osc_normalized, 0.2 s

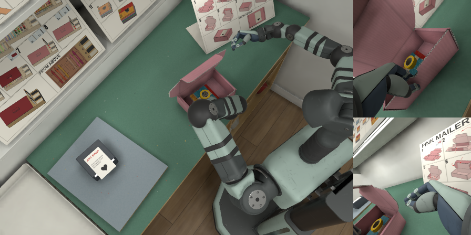R 595 -206 941, -17 95 -25, 99 17 -1, 0, tips 12 38 103, 18 42 105, 3 40 104, -11 42 102. L 450 26 840, 1 0 -100, -100 1 -1, 0, tips 13 -34 104, 17 -42 104, 4 -42 104, -10 -42 102. Base. Camera 38 464 2119, 34 -21 -92, -60 -80 -4

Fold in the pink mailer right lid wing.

[0.111, 0.022, -0.023, 0.001, -0.028, 0.012, 1.00, -0.010, -0.086, 0.046, 0.007, 0.048, 0.022, -0.001, 0.025, 0.013, 0.000, 0.000, 0.000, 0.001, 0.002, -0.001, 0.000, 0.000, 0.000, 0.99, 0.000, 0.000, 0.000, 0.000, 0.000, 0.000, 0.000, 0.000, 0.000, 0.000, 0.000, 0.000, 0.000, 0.000, 0.000]
